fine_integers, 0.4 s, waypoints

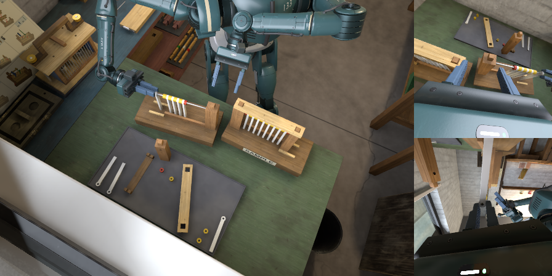R 247 -449 1026, 60 80 4, -76 58 -29, 15. L 327 -202 1101, 63 -40 -66, -52 -86 2, 68. Base. Camera 825 -390 1907, -37 10 -92, 22 98 1
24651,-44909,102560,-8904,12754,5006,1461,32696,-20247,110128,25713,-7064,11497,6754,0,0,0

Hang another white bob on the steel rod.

26292,-41991,102608,-8916,12763,5003,0,32664,-20266,110071,25714,-7086,11476,6754,3,6,1
